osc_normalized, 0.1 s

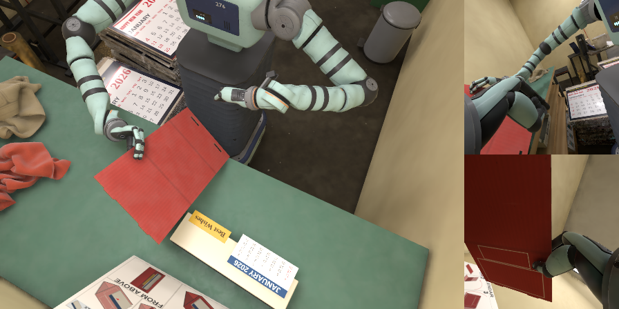R 629 61 208, 72 69 4, -48 46 75, 0, tips 12 33 103, 17 43 105, 5 43 104. L 326 146 132, -18 -47 -87, -43 83 -35, 0, tips 17 -37 68, 14 -40 105, 5 -36 63. Base. Camera 829 402 904, -40 -17 -90, -44 90 2

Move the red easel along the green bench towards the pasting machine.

[0.000, 0.000, 0.000, 0.000, 0.000, 0.000, 1.00, 0.000, 0.000, 0.000, 0.000, 0.000, 0.000, 0.000, 0.000, 0.000, 0.000, 0.000, 0.000, 0.000, 0.000, 0.000, 1.00, 0.000, 0.000, 0.000, 0.000, 0.000, 0.000, 0.000, 0.000, 0.000, -0.010, 0.003, -0.021]
